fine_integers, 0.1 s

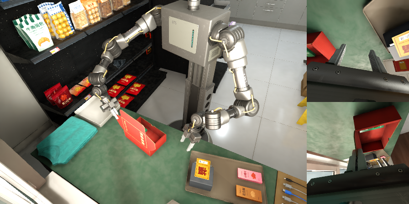R 605 -119 185, -5 63 -78, -100 -9 0, 2. L 415 308 125, 35 -10 -93, 33 95 3, 62. Base. Camera 931 678 1073, -45 -57 -69, -74 67 -6
60520,-11910,18485,-19159,17529,6757,229,41468,30830,12478,4639,27279,-521,6200,0,0,0

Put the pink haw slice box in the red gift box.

60508,-11908,18468,-19158,17534,6745,11,38897,36629,12368,6210,27164,-844,6200,5,0,1
